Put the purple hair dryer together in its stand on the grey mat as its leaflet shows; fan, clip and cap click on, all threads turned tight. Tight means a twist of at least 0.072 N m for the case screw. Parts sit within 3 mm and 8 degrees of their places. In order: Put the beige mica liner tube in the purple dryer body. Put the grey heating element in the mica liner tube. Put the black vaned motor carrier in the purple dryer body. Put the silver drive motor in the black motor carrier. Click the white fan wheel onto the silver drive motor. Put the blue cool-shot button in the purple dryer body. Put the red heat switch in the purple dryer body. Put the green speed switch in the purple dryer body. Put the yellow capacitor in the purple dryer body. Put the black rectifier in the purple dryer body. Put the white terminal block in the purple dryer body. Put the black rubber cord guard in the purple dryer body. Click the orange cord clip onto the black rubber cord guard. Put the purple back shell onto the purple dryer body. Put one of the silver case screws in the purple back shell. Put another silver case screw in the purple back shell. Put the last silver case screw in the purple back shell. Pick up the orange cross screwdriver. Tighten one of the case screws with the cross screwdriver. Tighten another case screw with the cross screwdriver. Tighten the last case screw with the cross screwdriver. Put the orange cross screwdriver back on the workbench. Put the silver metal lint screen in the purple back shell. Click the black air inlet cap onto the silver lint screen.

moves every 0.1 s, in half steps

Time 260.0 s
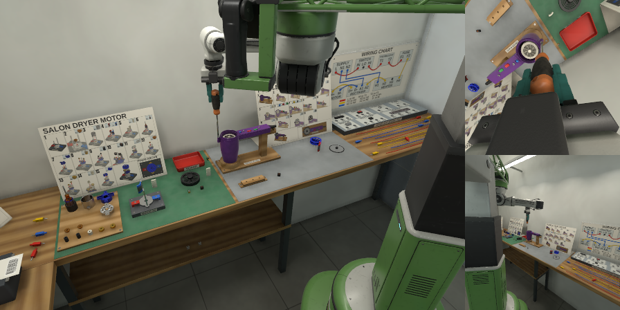C534 R478622523500600500401500517033e564572525

R504502498500614500500e506498500
R504502498500614502500
R504502496502614502500
R502502496502614500500e504500498
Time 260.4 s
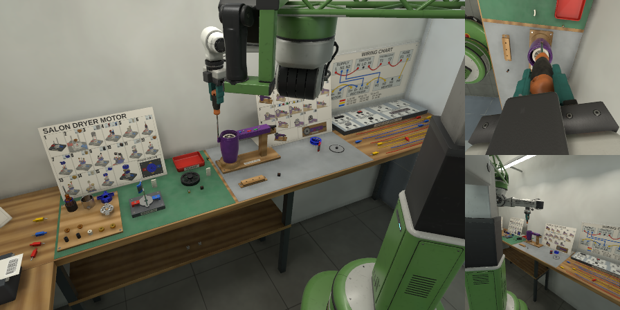C534 R479622522500600500446500584033e565572524

R502502496500614500500
R502502496500614502500e502500498
R500502496500614502500
R498502496500614500500e500498502
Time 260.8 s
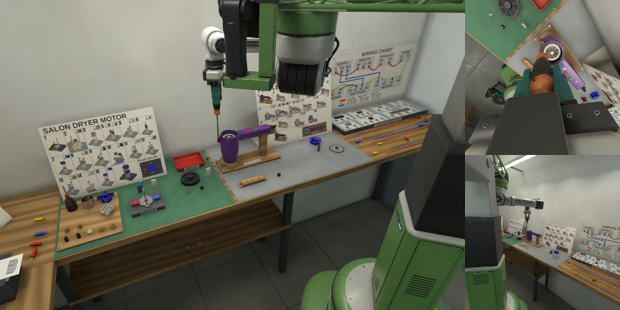C534 R479622522500600500525500597033e565572524

R498502496500614500500
R498502496502614500500
R496502496502614500500
R496502498502614500500e496500500
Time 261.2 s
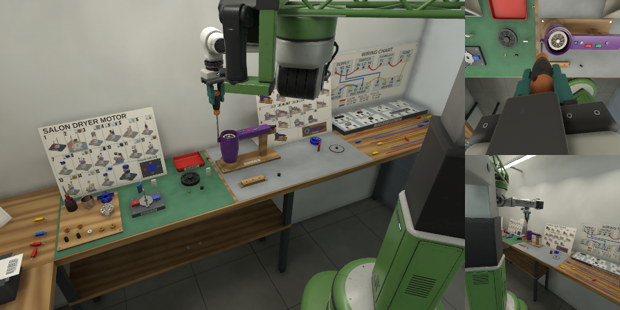C534 R479622521500600500589500546033e564572525

R496502498502614500500
R496502500502614500500e496498500
R496502500500614500500e496496502
R496502502500614500500
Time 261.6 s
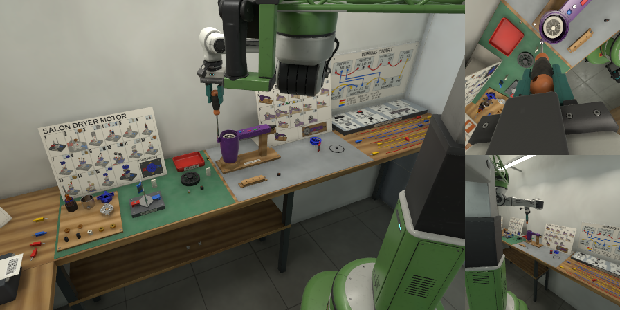C534 R478622521500600499594500466033e563571525

R496502502500614500500
R496502502500606498500e496496500
R498502502500568500500
R500502500500526500500
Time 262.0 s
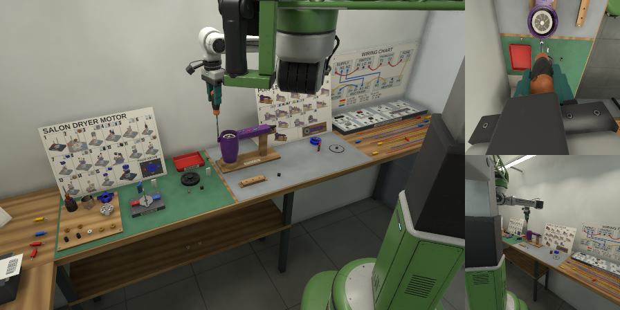C534 R477622521500600499557500418033e563571525

hold
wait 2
R500496500
R500492500500492500500
R502490498500450500500
